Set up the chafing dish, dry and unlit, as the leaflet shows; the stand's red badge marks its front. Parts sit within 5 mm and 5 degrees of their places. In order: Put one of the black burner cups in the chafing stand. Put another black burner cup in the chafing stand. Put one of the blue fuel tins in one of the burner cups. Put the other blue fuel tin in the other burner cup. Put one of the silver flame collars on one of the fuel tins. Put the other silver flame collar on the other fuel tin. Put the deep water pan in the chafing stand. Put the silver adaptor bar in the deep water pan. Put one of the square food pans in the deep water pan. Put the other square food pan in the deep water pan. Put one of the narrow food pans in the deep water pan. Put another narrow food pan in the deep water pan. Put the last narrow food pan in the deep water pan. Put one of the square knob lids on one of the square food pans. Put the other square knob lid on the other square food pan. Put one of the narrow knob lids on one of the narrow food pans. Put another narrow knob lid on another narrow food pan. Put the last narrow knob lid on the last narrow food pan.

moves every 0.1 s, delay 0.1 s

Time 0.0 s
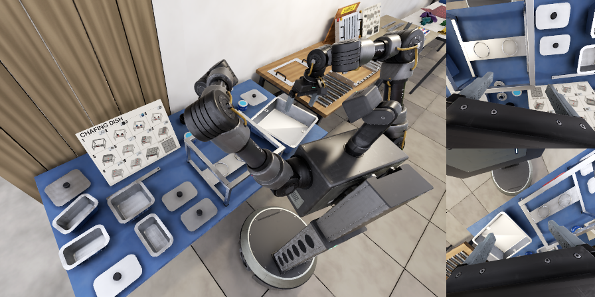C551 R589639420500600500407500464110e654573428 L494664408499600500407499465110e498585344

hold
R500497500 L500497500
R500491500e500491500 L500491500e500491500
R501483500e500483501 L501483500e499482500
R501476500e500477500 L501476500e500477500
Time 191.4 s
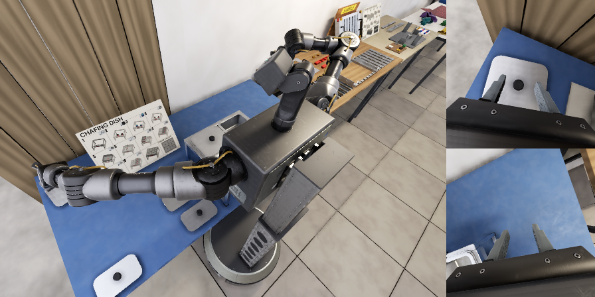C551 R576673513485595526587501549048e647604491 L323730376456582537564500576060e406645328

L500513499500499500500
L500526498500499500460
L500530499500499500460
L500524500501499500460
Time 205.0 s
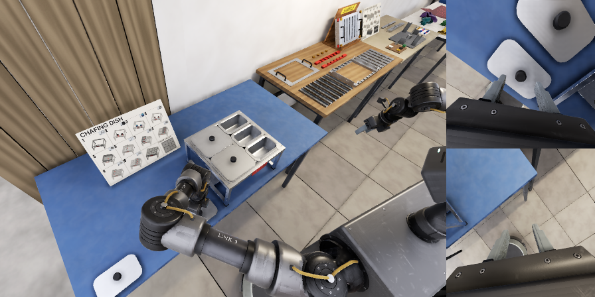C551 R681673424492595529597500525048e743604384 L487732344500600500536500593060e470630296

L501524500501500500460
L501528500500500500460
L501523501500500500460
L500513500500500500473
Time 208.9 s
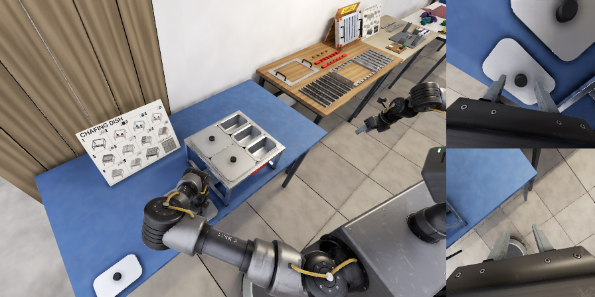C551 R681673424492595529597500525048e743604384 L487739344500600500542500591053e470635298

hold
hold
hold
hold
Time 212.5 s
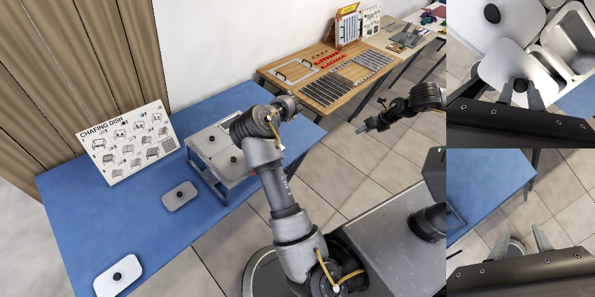C551 R681674424492595529597500525048e743604384 L557684398499600500536500593027e526598347

hold
hold
hold
L504501511
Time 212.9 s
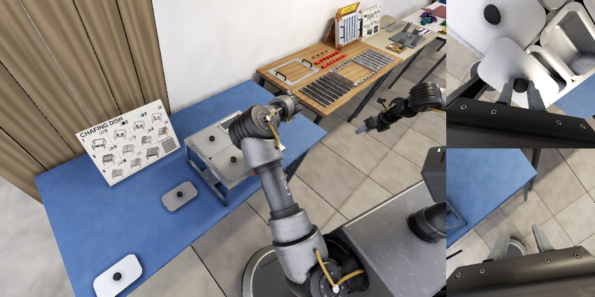C551 R681674424492595529597500525048e743604384 L557684398499600500536500593027e526598347

L508504523
L512511532
L512517533500499500500
L509521523
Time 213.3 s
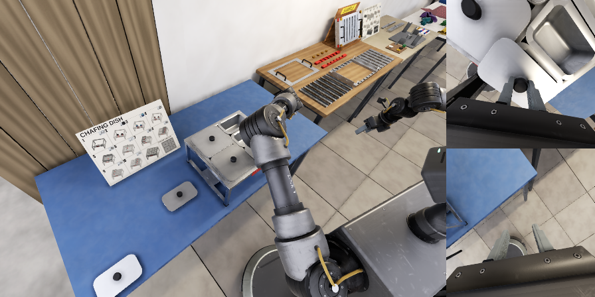C551 R681673424492595529597500525048e743604384 L560688408500600500536500593027e534601352

L504520510
L500516502
L499510500
L500506499
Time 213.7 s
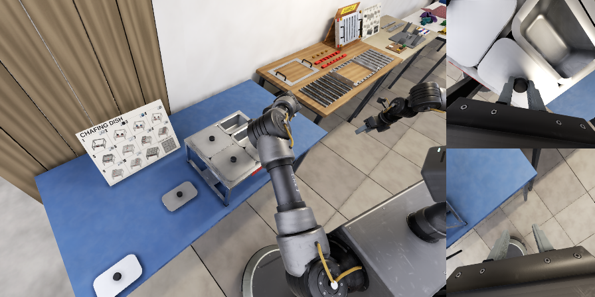C551 R681673424492595529597500525048e743604384 L561695412500600500535500594027e540608356

hold
hold
L500503500
hold
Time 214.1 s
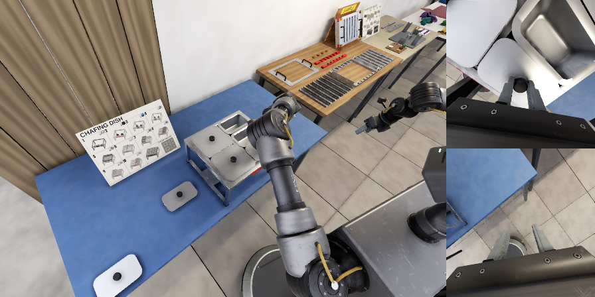C551 R681673424492595529597500525048e743604384 L561695412500600500535500594027e540609356

L500503500500501500521
L500502500
L500501500
L500500500
hold
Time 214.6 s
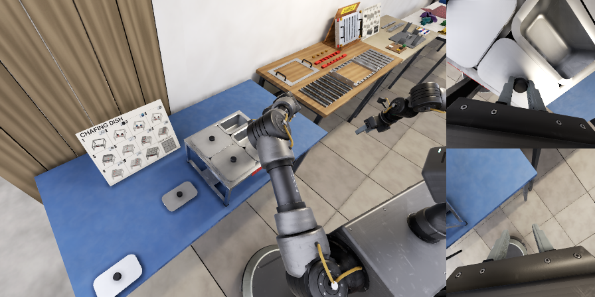C551 R681673424492595529597500525048e743604384 L561695412500600500535500594027e540609356

hold
hold
hold
hold
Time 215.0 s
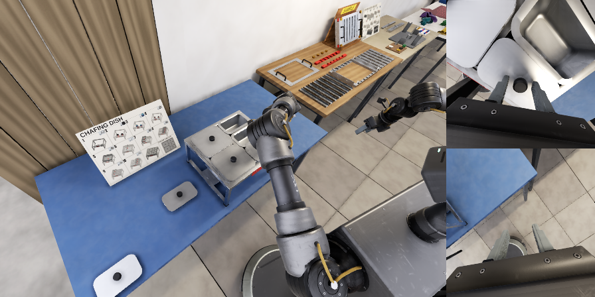C551 R681673424492595529597500525048e743604384 L561695412500600500536500593048e540608356

L499488499
L497475498500500500512
L489467495500503501500
L478468489501506503500
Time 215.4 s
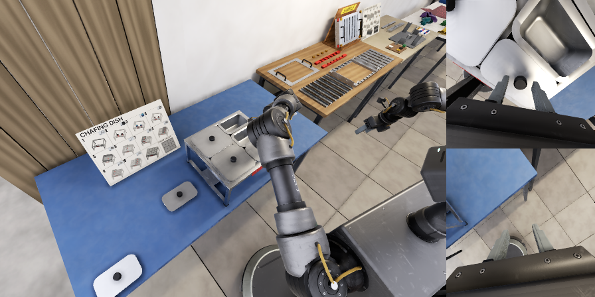C551 R681674424492595529597500525048e743604384 L561691412500600500536500593048e540605355

L461479482503511506500e470472480
L446492476504515508500
L439501473505517509500
L436502472506518509500
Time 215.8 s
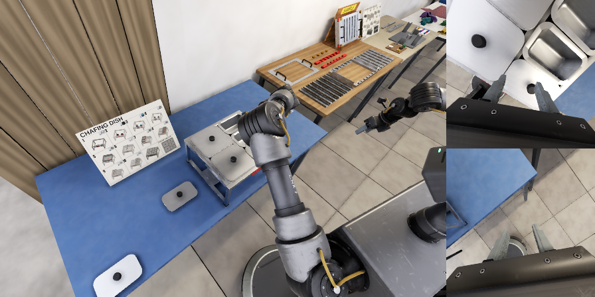C551 R681674424492595529597500525048e743604384 L547682406492600504549500587060e529595347

L436503472506519508500
L437502473507519508500e450491460
L438504473507518508500e449498456
L439505473508518507500e444510451
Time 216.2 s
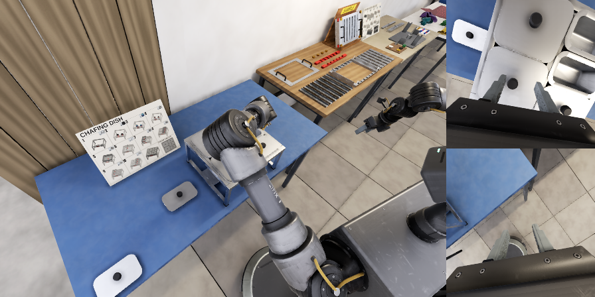C551 R681673424492595529597500525048e743604384 L521683394483597517570500571060e507591332

L440509473508518506500e440525446
L439512473509518506500e442532439
L442518475509517505500e448541437
L445525476509516504500
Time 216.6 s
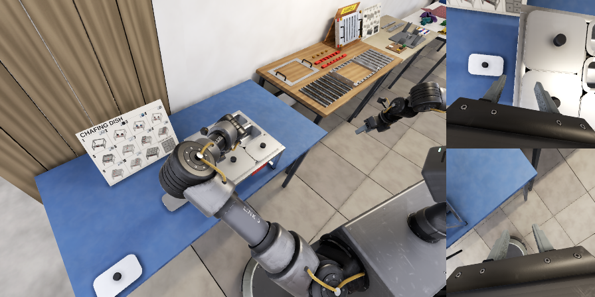C551 R681673424492595529597500525048e743604384 L496686383481592533586500550060e483599310

L454537479508514503500
L462548483507512503500
L468556486506510502500e484549466
L470558488505509502500
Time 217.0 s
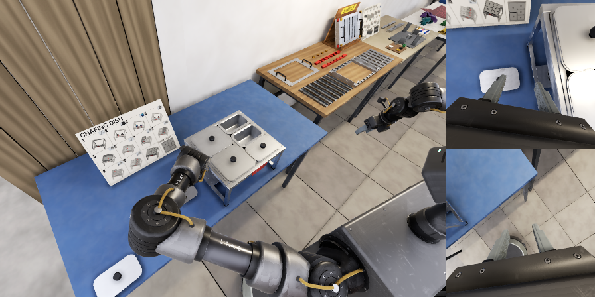C551 R681673424492595529597500525048e743604384 L476701374485587547595500532060e469617288

L473556488505509501500
L476549490505508501500
L482538492505506501500
L489526495503504500500e499520490
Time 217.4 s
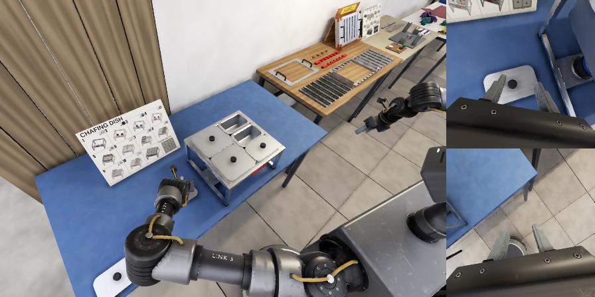C551 R681673424492595529597500525048e743604384 L464724369489584554598500520060e466633278

L495512499502502500500
hold
hold
hold
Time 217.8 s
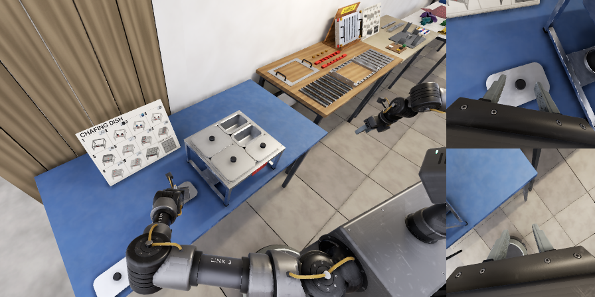C551 R681673424492595529597500525048e743605384 L461730367490582557599500516060e466639276

L501501500
hold
hold
hold
L502512500
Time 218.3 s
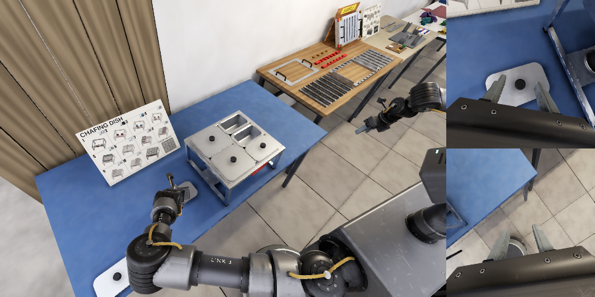C551 R681673424492595529597500525048e743605384 L461730367490582557599500516060e466639276

L502524500500500500460
L502529500500500500460
L501523501500500500460
L500513500500500500466
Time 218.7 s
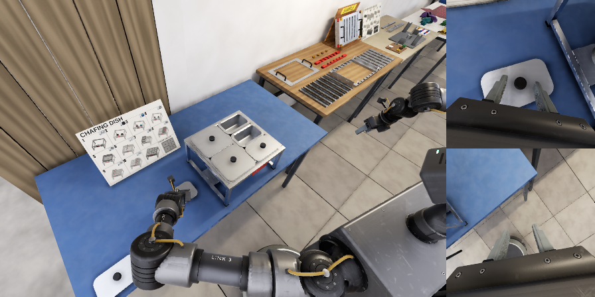C551 R681673424492595529597500525048e743605384 L462738367491582556599500516047e466643279

hold
hold
L500502499
hold
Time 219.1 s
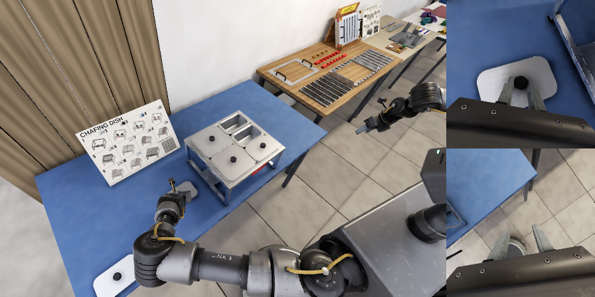C551 R681673424492595529597500525048e743605384 L462741368490582557599500516027e467645280

hold
L500493499
L500483499
L499468501
L500459500
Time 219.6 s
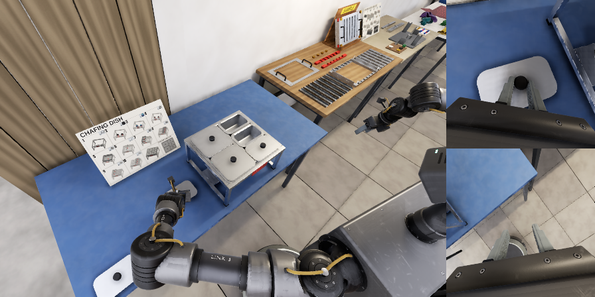C551 R681674424492595529597500525048e743605384 L462737367491582556599500516027e466643278

L500456500e497477488
L501460500
L500469500
L500479500
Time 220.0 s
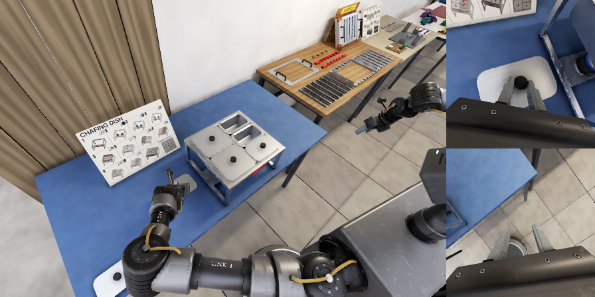C551 R681673424492595529597500525048e743605384 L462720367491582557599500516027e465635274

L499490500
hold
hold
hold
L503489503
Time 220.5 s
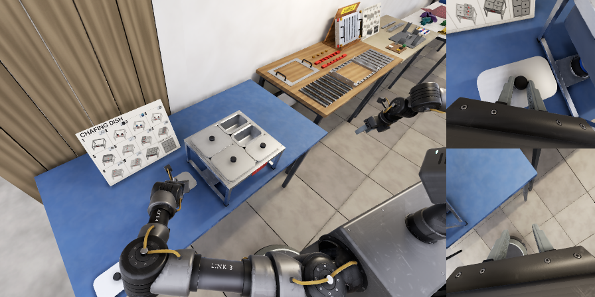C551 R681673424492595529597500525048e743605384 L461716367491582556599500516027e465632272

L506476506
L510460510
L513450513
L516442517e504471513
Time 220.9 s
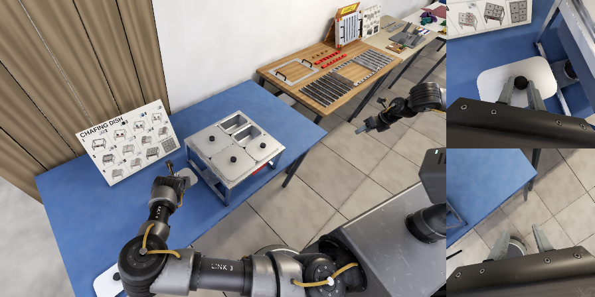C551 R681673424492595529597500525048e743605384 L463708370491582557599500516027e466629272

L519443521e506468519
L527451530
L535464538
L540476545
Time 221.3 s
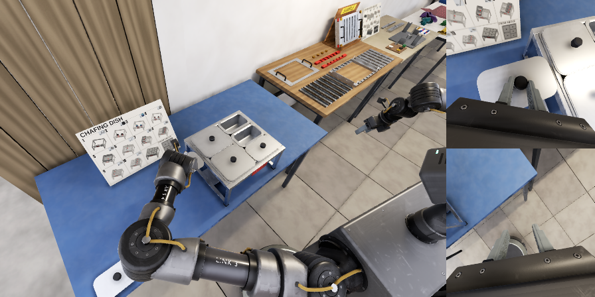C551 R681673424492595529597500525048e743605384 L471686379491582557599500516027e468618280

L542485547
L544493548e523487555
L544497547e527489555
L544499547e530493554
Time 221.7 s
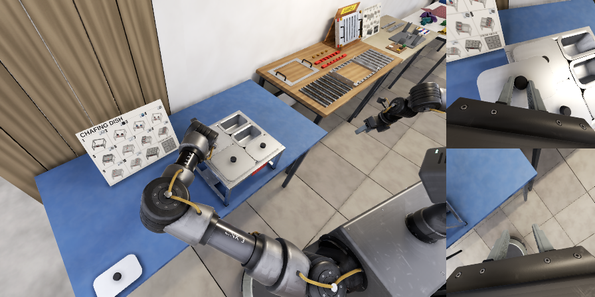C551 R681673424492595529597500525048e743605384 L488678398491582556599500516027e475610302

L544499548e533497552
L544500549e537499551
L544502548e540501548
L542504544
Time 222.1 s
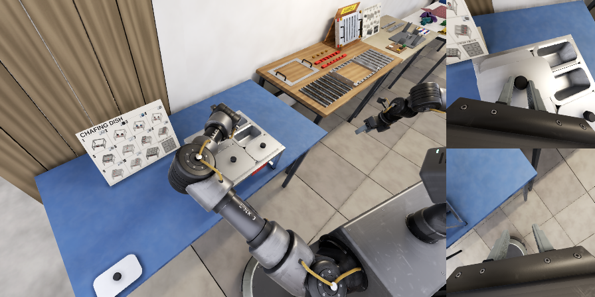C551 R681673424492595529597500525048e743605384 L506679418491582556599500516027e489609324

L537507539
L526507529
L517506519
L507503509
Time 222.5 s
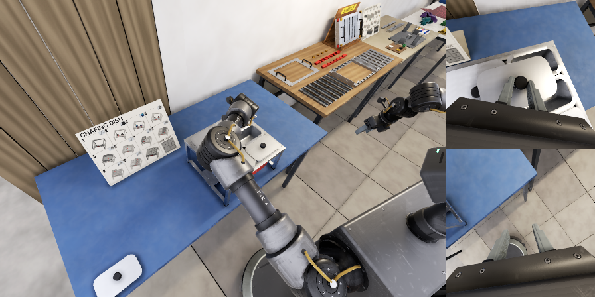C551 R681674424492595529597500525048e743605384 L522681435491582556599500516027e505611340

hold
hold
hold
hold
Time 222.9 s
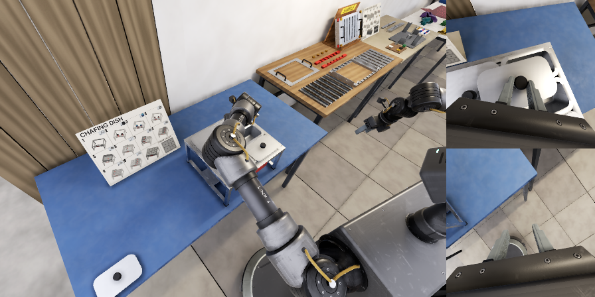C551 R681673424492595529597500525048e743605384 L523682437491582556599500516027e507612342

L504501512
L508503525
L511510535
L512515538
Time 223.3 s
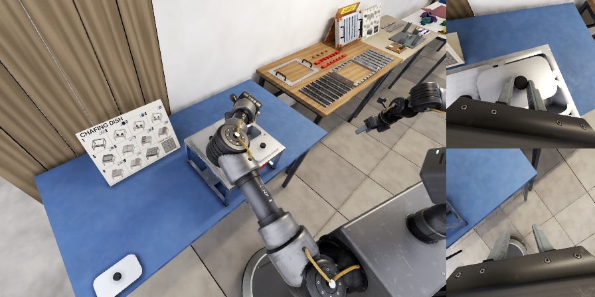C551 R681673424492595529597500525048e743605384 L525683442491582556599500516027e512614346

L509519527
L504520513
L499517503
L499512500501501500500
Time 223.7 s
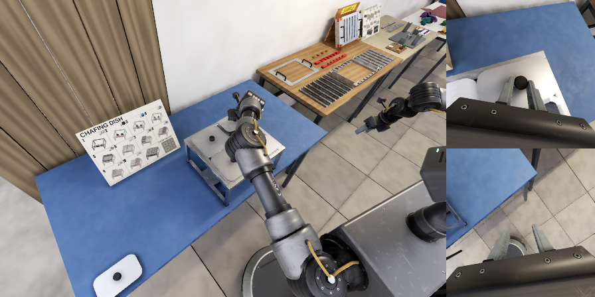C551 R681674424492595529597500525048e743605384 L528691453491582556599500516027e525622354

L499506499
hold
hold
hold
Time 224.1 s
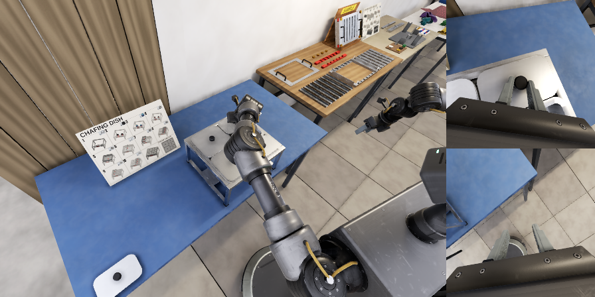C551 R681673424492595529597500525048e743605384 L528694453491582557599500516027e524624354

L500500500500500500521
hold
L500499500
hold
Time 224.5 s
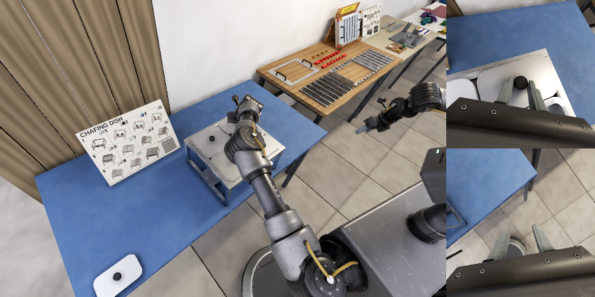C551 R681673424492595529597500525048e743605384 L528694453491582557599500516036e524624354

hold
hold
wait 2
L500488499
L498476498500499500512
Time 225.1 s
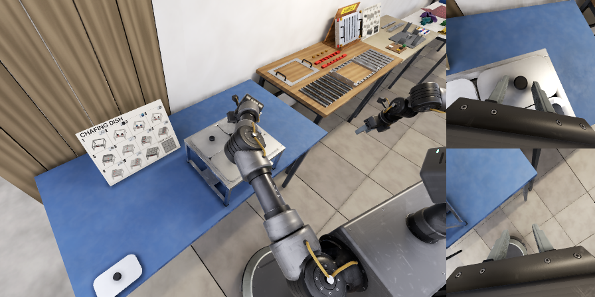C551 R681673424492595529597500525048e743605384 L528693453491582557599500516048e524624354

L492466493500496500500
L484467485499493500500
L470477474498487500500
L459492464498481499500
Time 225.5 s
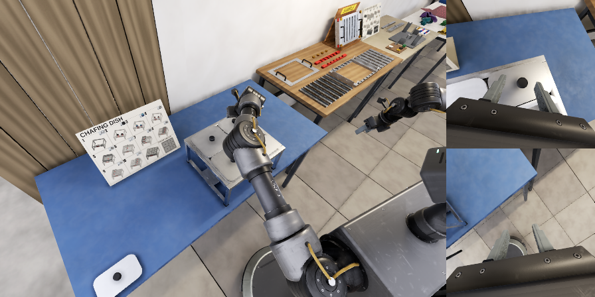C551 R681674424492595529597500525048e743605384 L525682450488582556598500521060e522616351

L451501456497477498500e466490478
L449505453497476498500e468493478
L449505450497476499500e469495477
L451505449497476499500e471497477
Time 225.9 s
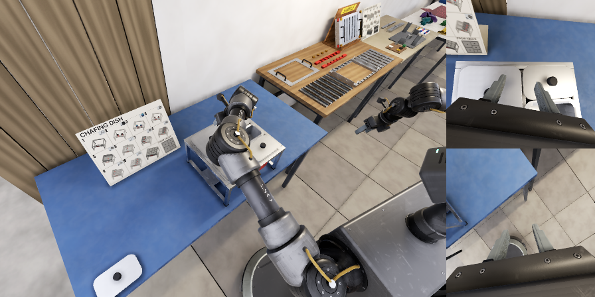C551 R681673424492595529597500525048e743605384 L507680433474584548587499549060e508611343

L452506448497475498500e473498477
L453508448497475498500e476496477
L454511448498475498500e478495477
L456515447498476498500e481492477
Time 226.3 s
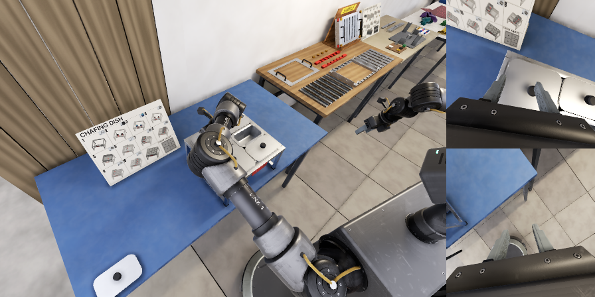C551 R681673424492595529597500525048e743605384 L487682412462586534566499576060e497610333

L458519447498476497500e481498478
L459520447498476497500e479505477
L460522446498476497500e479508476
L461522446499477497500e481505476
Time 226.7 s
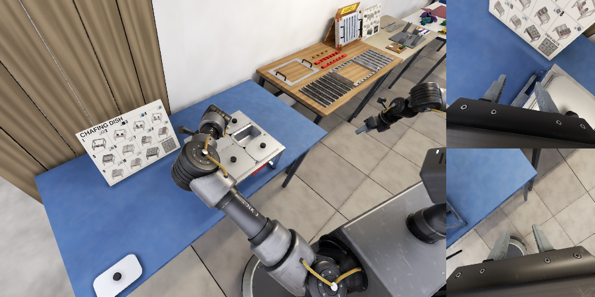C551 R681673424492595529597500525048e743605384 L470689390456588518536499593060e488609323

L463521446499477497500e482506476
L465521446499476498500
L465522444499476498500
L466521445500477497500
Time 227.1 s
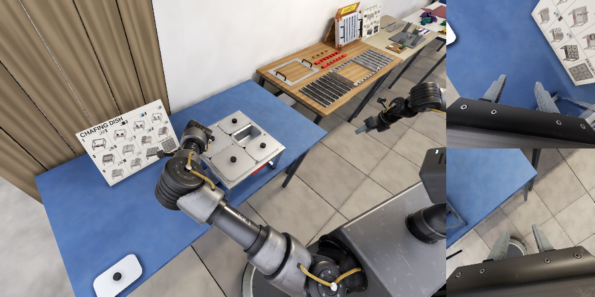C551 R681673424492595529597500525048e743605384 L454698368456590502503500600060e480613312

L467521444501477497500
L468522443501476497500
L470521443500477498500e487513470
L470520443500477498500e489511470
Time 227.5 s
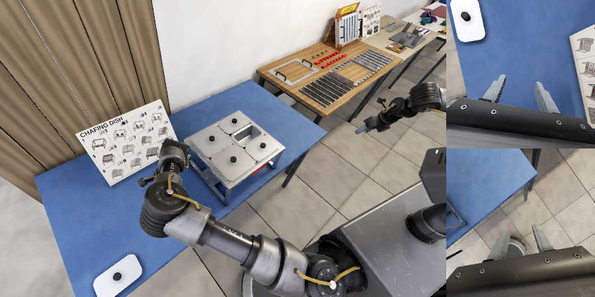C551 R681673424492595529597500525048e743605384 L441708344462592488469499595060e472620298

L472521444501477498500
L472522443502477498500
L473521443502477498500
L474521442502477498500
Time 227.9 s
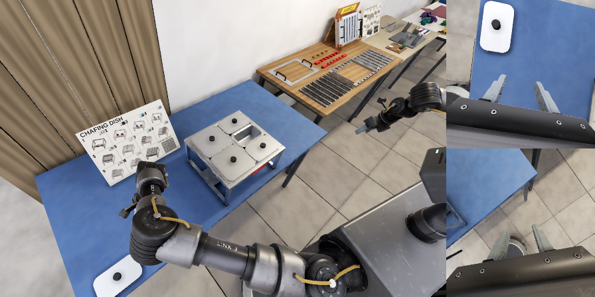C551 R681674424492595529597500525048e743605384 L429716321470593478440499580060e468625286

L475521442502477498500
L476520443502478498500
L478519446502479499500
L481518450502481499500
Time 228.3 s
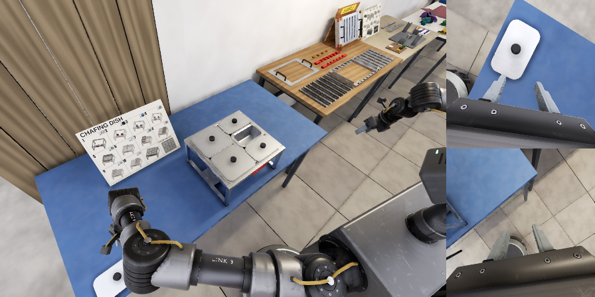C551 R681673424492595529597500525048e743605384 L418725296482594473417500556060e466632275

L486514463501485499500
L491509475501490500500
L496503489
L499500496500499500500
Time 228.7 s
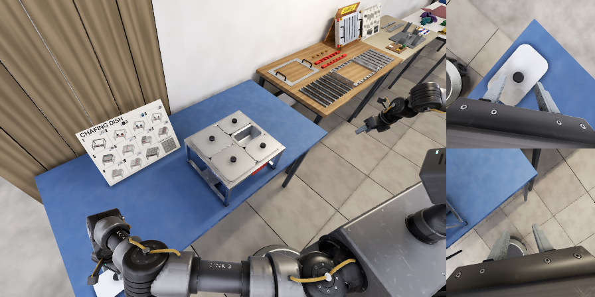C551 R681673424492595529597500525048e743605384 L412731280489595471407500536060e465638271

hold
hold
hold
L502512500
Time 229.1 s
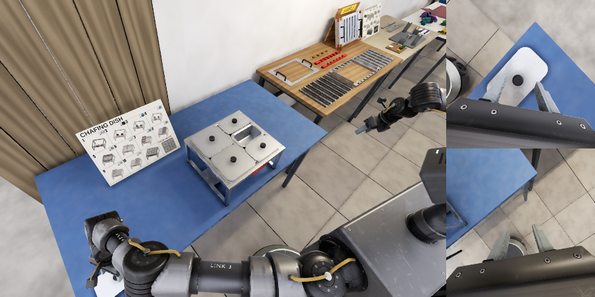C551 R681673424492595529597500525048e743605384 L412731279489595471406500535060e465638271

L503524500500500500460
L503527499500500500460
L501522500500500500460
L500513500500500500471
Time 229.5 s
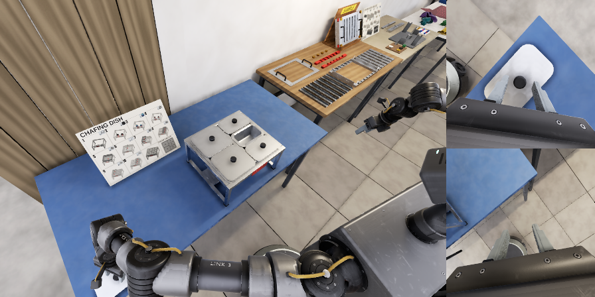C551 R681673424492595529597500525048e743605384 L413739279489595471406500535042e466642272

hold
hold
hold
hold
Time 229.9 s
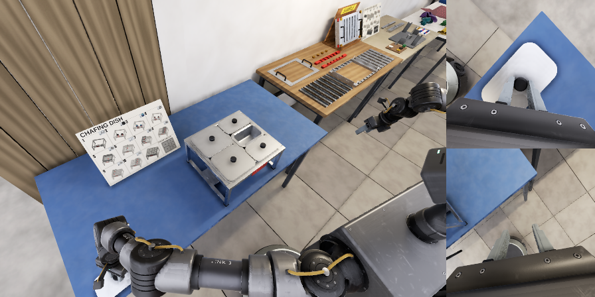C551 R681674424492595529597500525048e743605384 L413741279489595471406500535027e466644274

L500489500
L500476500
L500469500
L501471499
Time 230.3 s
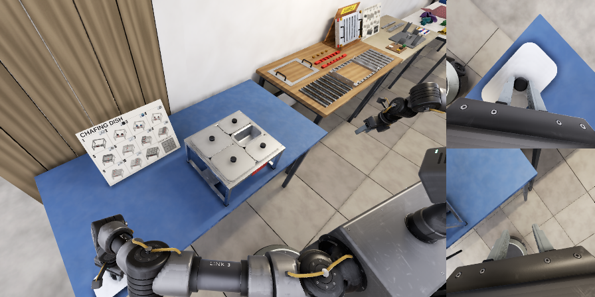C551 R681674424492595529597500525048e743605384 L413737279489595471406500535027e466641271

L501482500
L500493500
hold
hold
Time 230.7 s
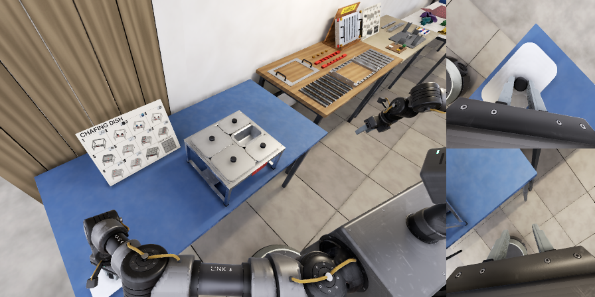C551 R681673424492595529597500525048e743605384 L413729279489595471406500535027e465637269

L505495510500506501500
L512489522500512501500
L520482537500519500500
L526478548500525500500
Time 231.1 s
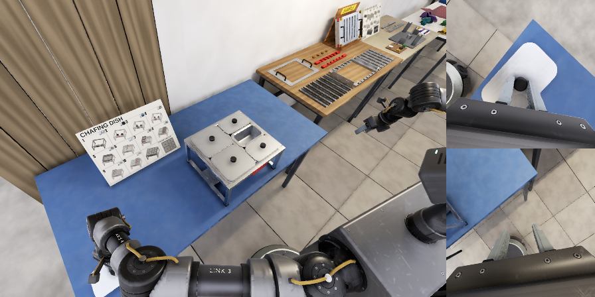C551 R681673424492595529597500525048e743605384 L415728283486595472410499543027e465635267

L530475555500529500500
L532475556499530500500
L533475555499531499500e502482516
L535475555500531499500e503481520
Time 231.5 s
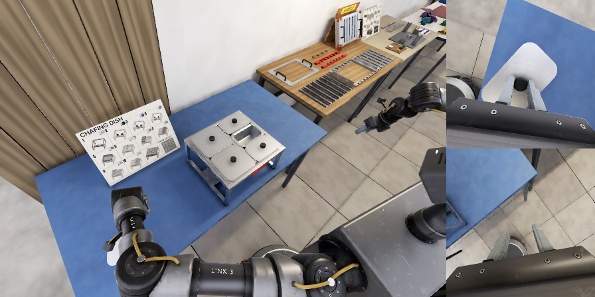C551 R681673424492595529597500525048e743605384 L426718304476595479433500574027e465629269

L537474555500531499500
L537474554500531500500e505479524
L539474555500532500500e507475527
L540475553500531500500e509476529
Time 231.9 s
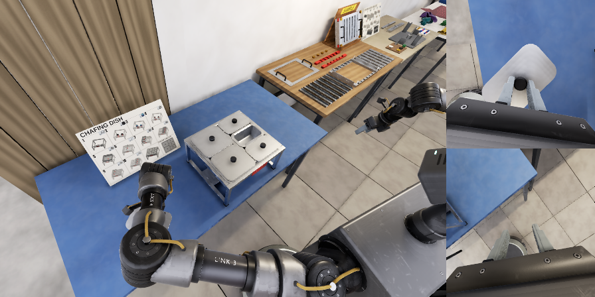C551 R681673424492595529597500525048e743605384 L441708327470595491472500596027e467621278

L541475551500531499500
L542473552500531499500
L544474551500532500500
L545475549500531500500
